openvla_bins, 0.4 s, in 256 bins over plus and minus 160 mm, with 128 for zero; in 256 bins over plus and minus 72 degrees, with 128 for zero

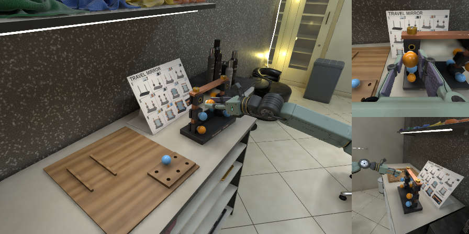R 151 -54 938, -70 -7 71, 68 -35 64, 35. Base. Camera 625, 1 -87 -50

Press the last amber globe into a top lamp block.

121 125 138 130 127 129 53 128 128 128
